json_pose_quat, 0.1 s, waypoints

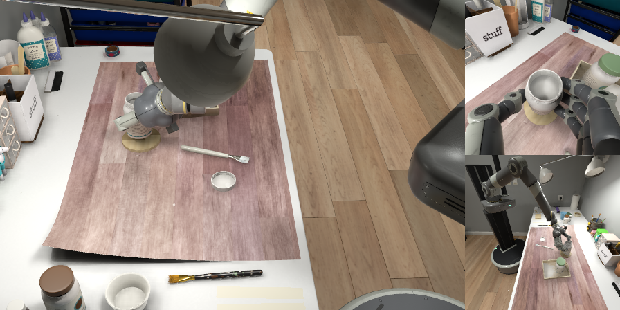R 800 214 822, 76 -8 -65, -11 -99 0, 57, tips 0 -40 175, 30 37 178, 0 41 178, -30 35 177. Camera -70 826 1607, 51 -55 -66, -73 -68 0
{"arm": {"position": [0.800, 0.214, 0.822], "rotation": [0.022, 0.906, -0.048, 0.419], "gripper": 0.057, "thumb": [0.000, -0.040, 0.175], "index": [0.030, 0.037, 0.178], "middle": [0.000, 0.041, 0.178], "ring": [-0.030, 0.035, 0.177]}}

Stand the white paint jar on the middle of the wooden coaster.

{"arm": {"position": [0.800, 0.214, 0.815], "rotation": [0.019, 0.907, -0.044, 0.417], "gripper": 0.043, "thumb": [0.000, -0.017, 0.169], "index": [0.030, 0.024, 0.175], "middle": [0.000, 0.023, 0.174], "ring": [-0.030, 0.025, 0.175]}}
